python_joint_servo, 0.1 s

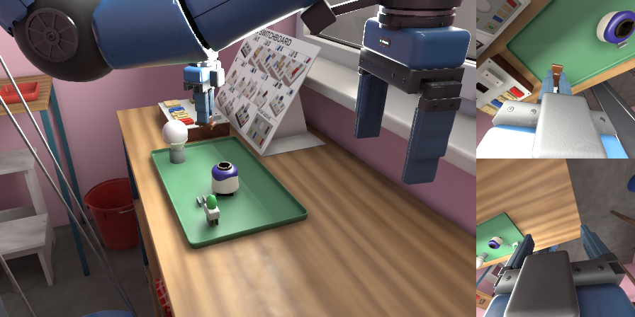R joints 9 26 89 0 -114 -9, 570 -295 279, 0 0 -100, 0 -100 0, 94. L joints 2 -3 100 1 -97 -35, 414 227 125, 0 -1 -100, -55 -84 1, 13. Torso joints 831. Base. Camera 356 -625 457, 14 87 -46, 99 -17 -2
right.servo_j([0.160, 0.452, 1.546, 0.001, -1.998, -0.160])
right.gripper.move(0.094)
left.servo_j([0.042, -0.058, 1.740, 0.011, -1.686, -0.618])
left.gripper.move(0.013)
torso.move(0.831)
base.move(0.000, 0.000, 0.000)

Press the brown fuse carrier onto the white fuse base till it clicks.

right.servo_j([0.160, 0.452, 1.546, 0.000, -1.998, -0.160])
left.servo_j([0.210, -0.012, 1.679, 0.000, -1.667, -0.517])
left.gripper.move(0.000)
